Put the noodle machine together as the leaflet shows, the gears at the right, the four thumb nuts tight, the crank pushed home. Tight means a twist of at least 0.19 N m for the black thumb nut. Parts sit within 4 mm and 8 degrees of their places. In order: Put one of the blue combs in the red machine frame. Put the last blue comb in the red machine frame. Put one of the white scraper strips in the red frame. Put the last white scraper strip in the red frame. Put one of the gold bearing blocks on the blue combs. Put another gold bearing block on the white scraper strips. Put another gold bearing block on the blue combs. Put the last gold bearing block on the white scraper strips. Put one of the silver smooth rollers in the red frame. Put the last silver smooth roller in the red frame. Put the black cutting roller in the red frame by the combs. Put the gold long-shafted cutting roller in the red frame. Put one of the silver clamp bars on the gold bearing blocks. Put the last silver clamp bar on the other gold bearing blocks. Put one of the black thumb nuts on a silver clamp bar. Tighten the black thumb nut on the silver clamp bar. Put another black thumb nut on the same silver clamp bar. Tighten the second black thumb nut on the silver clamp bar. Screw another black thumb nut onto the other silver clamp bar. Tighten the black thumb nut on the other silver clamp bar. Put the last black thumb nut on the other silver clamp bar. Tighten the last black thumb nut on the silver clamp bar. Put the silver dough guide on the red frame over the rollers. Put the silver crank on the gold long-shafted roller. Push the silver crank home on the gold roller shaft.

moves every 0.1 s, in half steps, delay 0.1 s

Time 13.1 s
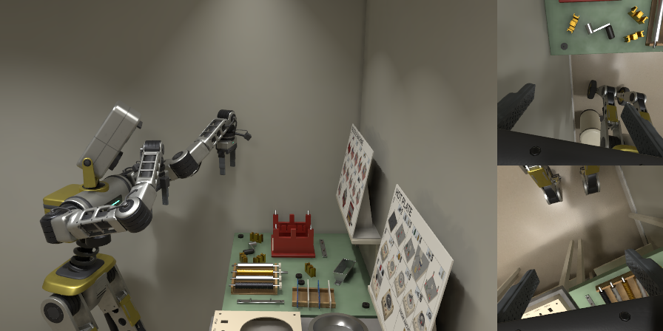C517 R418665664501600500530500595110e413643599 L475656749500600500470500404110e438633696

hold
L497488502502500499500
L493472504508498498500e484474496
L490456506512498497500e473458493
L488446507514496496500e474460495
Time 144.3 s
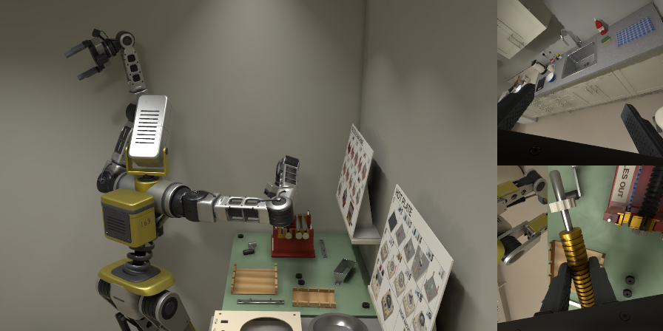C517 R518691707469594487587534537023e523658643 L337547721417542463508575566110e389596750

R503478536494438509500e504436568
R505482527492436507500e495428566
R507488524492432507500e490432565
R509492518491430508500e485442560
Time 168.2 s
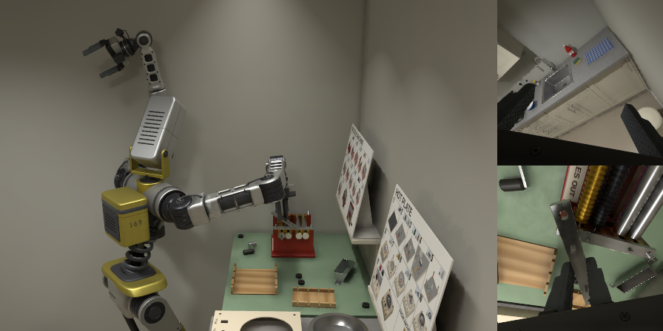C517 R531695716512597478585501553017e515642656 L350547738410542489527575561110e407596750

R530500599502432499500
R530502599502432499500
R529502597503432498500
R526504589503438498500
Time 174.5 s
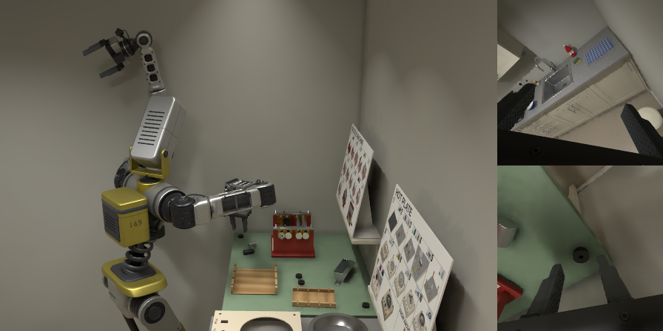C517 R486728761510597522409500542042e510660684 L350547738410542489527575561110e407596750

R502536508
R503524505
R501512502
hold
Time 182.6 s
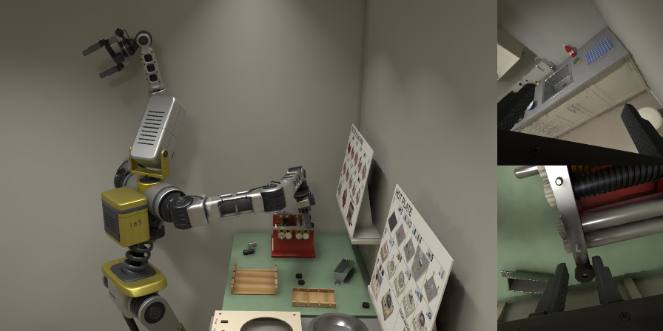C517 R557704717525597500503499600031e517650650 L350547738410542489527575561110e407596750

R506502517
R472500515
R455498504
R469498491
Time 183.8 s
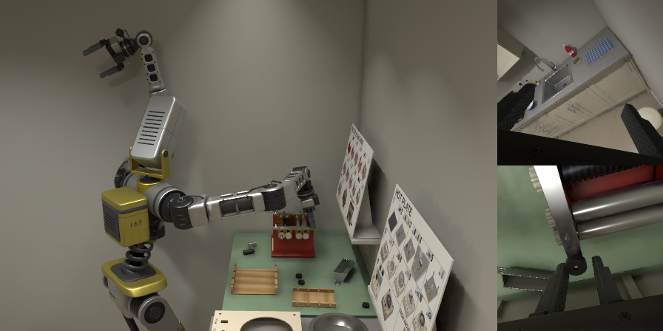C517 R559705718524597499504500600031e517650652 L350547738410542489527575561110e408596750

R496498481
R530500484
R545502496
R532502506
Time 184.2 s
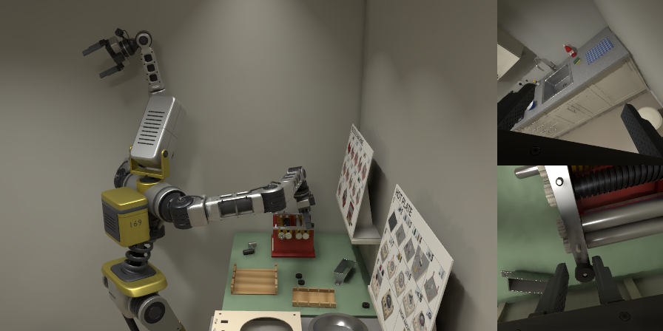C517 R557704717525597500503499600031e517650650 L350547738410542489527575561110e407596750

R503502517e498490524
R472498515e499488505
R457498503
R469498491
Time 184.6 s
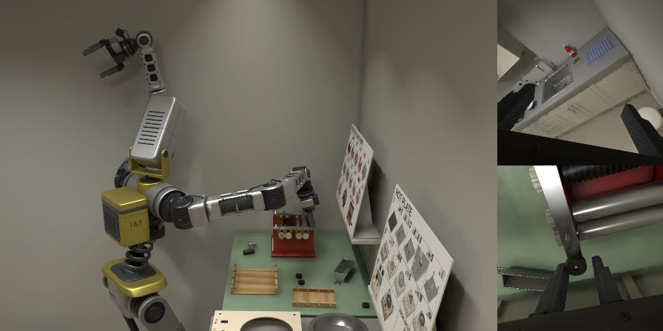C517 R559705718525597498504501600031e517649653 L350547738410542489527575561110e408596750

R498500480
R530500484
R545502496
R533502508
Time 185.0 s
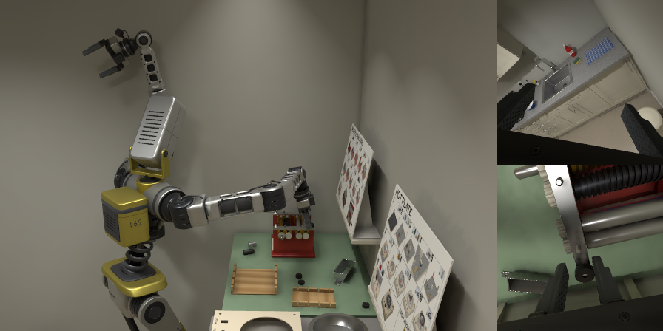C517 R557704717525597500503499600031e517649650 L350547738410542489527575561110e408596750

R503502517
R472500515
R457500503
R468498489
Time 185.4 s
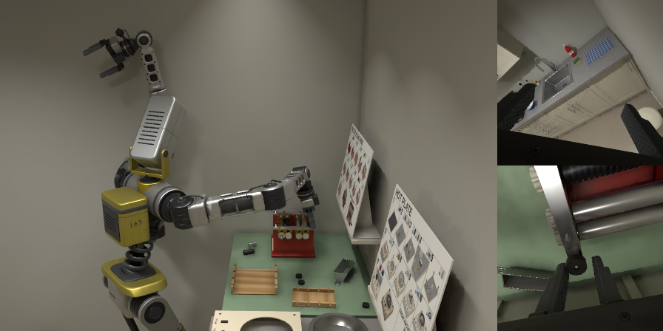C517 R559705718524597499504500600030e517650653 L350547738410542489527575561110e408596750

R496498481
R530500484
R545502496
R533502508
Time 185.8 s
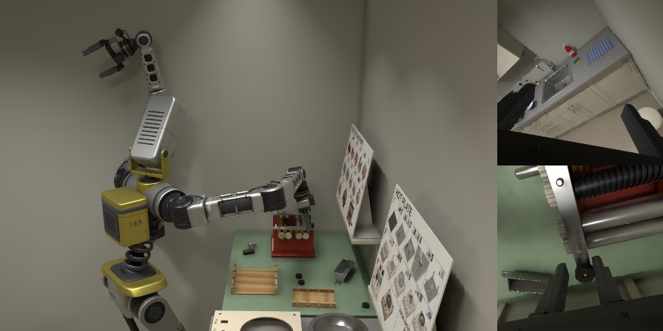C517 R557704717525597500503499600031e517650649 L350547738410542489527575561110e408596750

R506502517
R472500515
R460500503
R485498498
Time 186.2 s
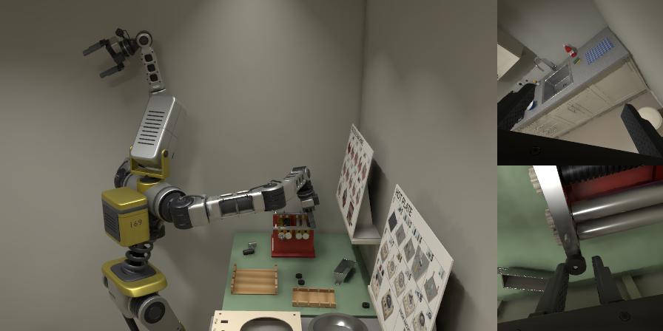C517 R559705718524597499504500600031e517650652 L350547738410542489527575561110e408596750

R509498492
R514500492
hold
hold
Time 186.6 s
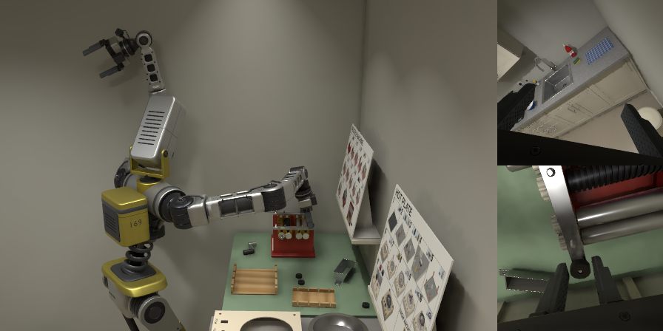C517 R558705717525597499504500600030e517650651 L350547738410542489527575561110e408596750

hold
R487502494
R479502489
R508500490
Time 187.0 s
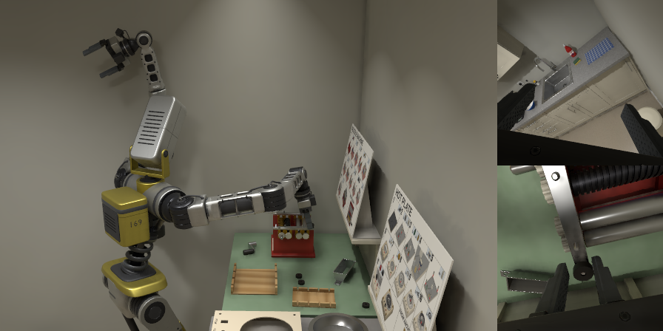C517 R556705717525597499504500600031e517650650 L350547738410542489527575561110e408596750

R538498493
R536500506
R512502516
R477500516
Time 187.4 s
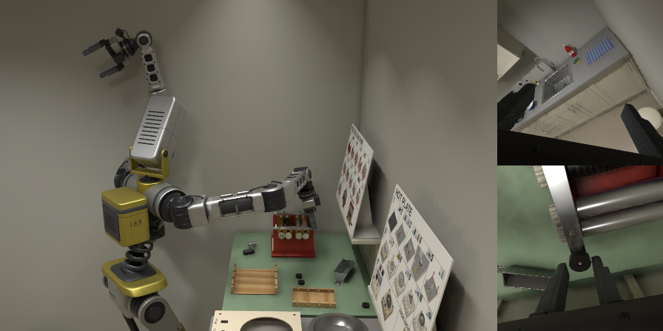C517 R561705717524597499504500600030e517650652 L350547738410542489527575561110e408596750

R456498505
R465498493
R491498482
R523500484
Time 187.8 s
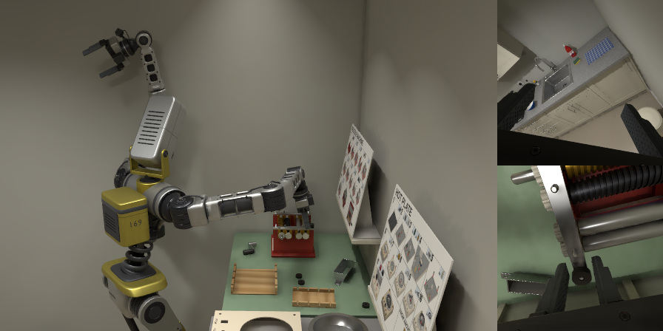C517 R555705717525597499504500600030e517650650 L350547738410542489527575561110e408596750

R544500495
R538502505
R512502516
R477500516
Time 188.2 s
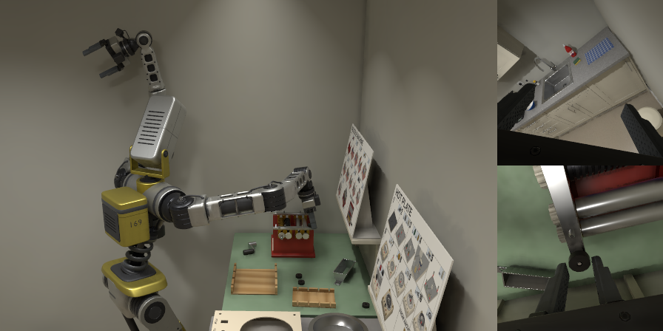C517 R561705717524597499504500600030e517651652 L350547738410542489527575561110e408596750

R455498506e499488491
R464498494
R490498483
R525500483
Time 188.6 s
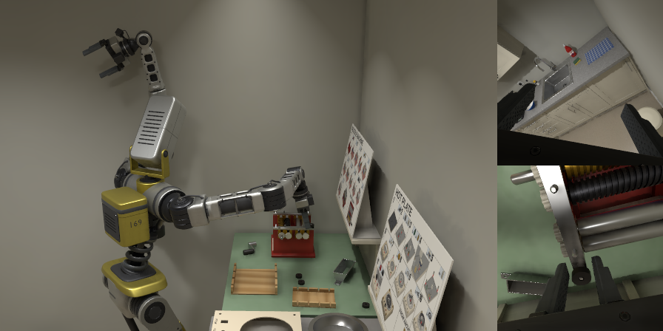C517 R555705717525597499504500600030e517649650 L350547738410542489527575561110e408596750

R544500495
R536502506
R510502517
R477500516
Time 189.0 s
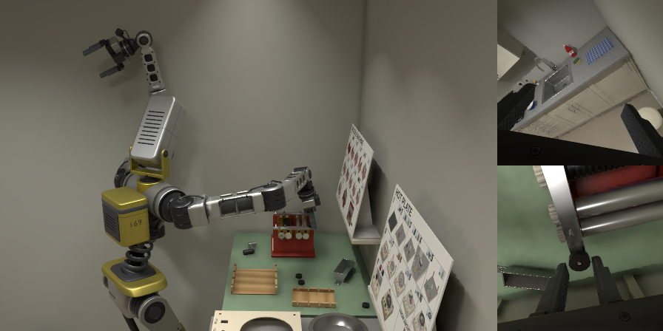C517 R561705717524597499504500600030e517650652 L350547738410542489527575561110e408596750

R456498505
R464498494
R490500483
R525500483
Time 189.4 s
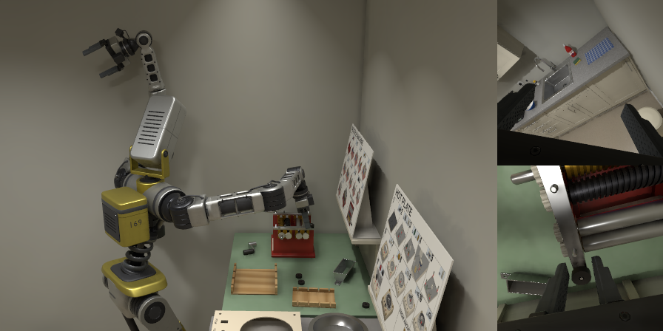C517 R555705717525597499504500600030e517649650 L350547738410542489527575561110e408596750

R544500495
R536502506
R512502516
R477500516
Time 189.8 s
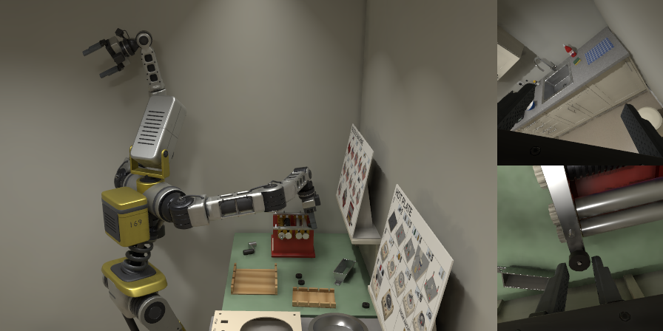C517 R561705717524597499504500600030e517650652 L350547738410542489527575561110e408596750

R455500506
R464498494
R489498481
R524500481
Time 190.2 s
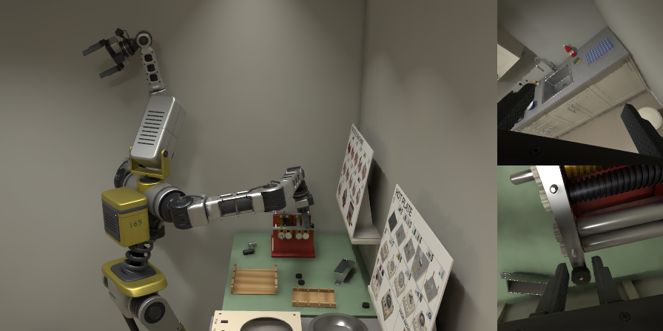C517 R555705717525597499504500600030e517650650 L350547738410542489527575561110e408596750

R545502494
R538502505
R512502516
R477500516
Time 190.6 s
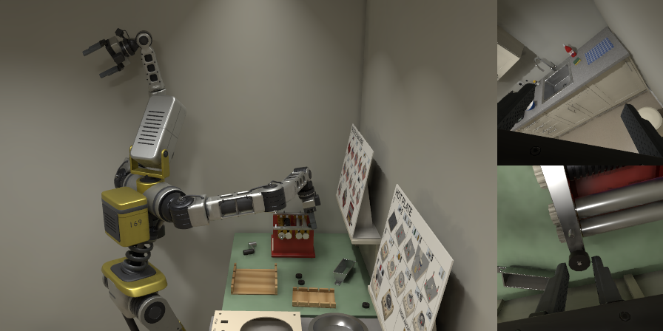C517 R561705717524597499504500600030e517651652 L350547738410542489527575561110e408596750

R455498506
R464498494
R490500483
R524502481
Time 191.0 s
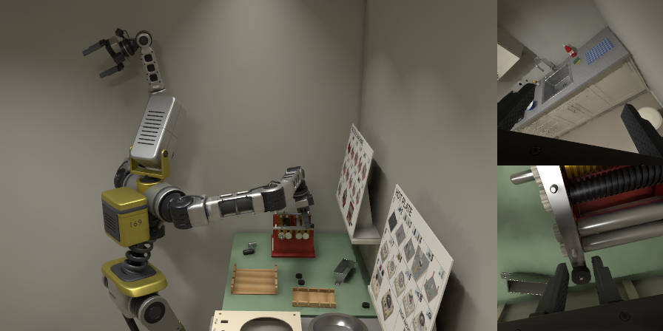C517 R555705717525597499504500600030e517650650 L350547738410542489527575561110e408596750

R543500493
R536502506
R515502517
R480500517e498490508
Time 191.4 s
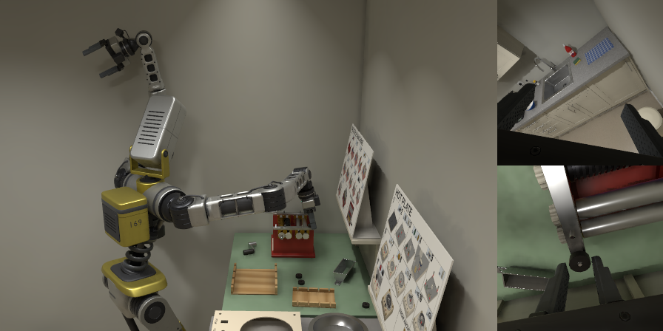C517 R561705717524597499504500600030e517651652 L350547738410542489527575561110e408596750

R457498507
R476498498
R505498492
R514500492
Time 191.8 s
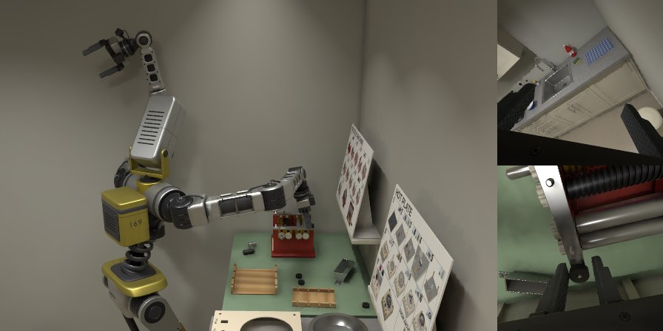C517 R557705718525597499504500600030e517649651 L350547738410542489527575561110e408596750

hold
hold
R500500500500500500470
hold
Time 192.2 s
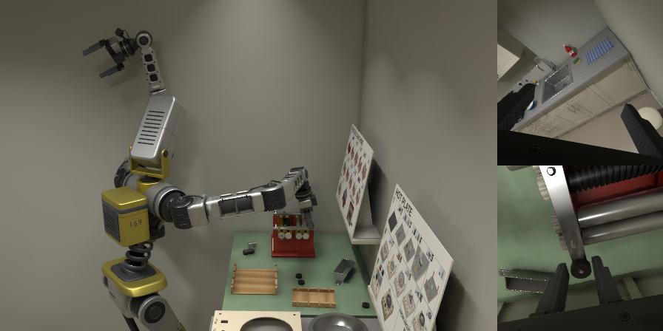C517 R558705717525597499504500600030e517650651 L350547738410542489527575561110e408596750

hold
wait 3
R500500500500514500500
R500500500500530500500
R502500499500536500500
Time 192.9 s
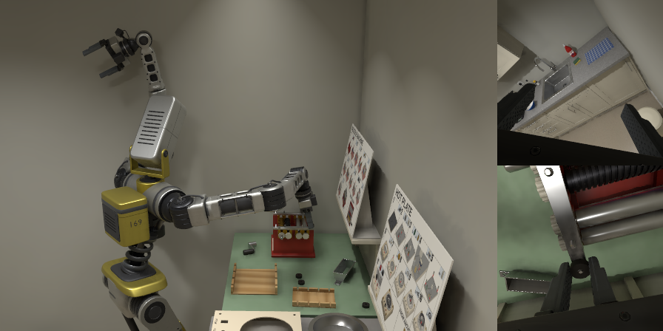C517 R558705717524597498508500600023e517650652 L350547738410542489527575561110e408596750

R500500500498536501500
R500500500498534501500
R500500500500534500500
R500500500500536500500
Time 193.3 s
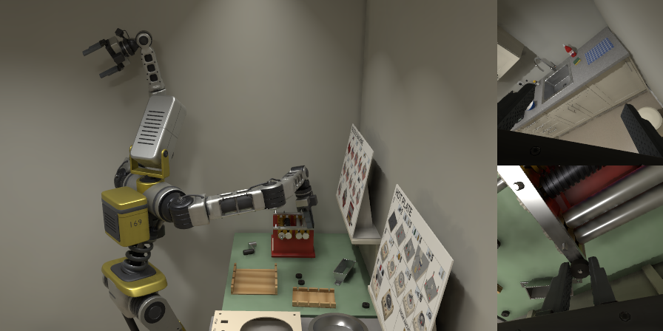C517 R558705717523597492534500594022e517649656 L350547738410542489527575561110e408596750

R500500500500536500500
R500500500500536500500
R500500500500536500500
R500500500500536500500
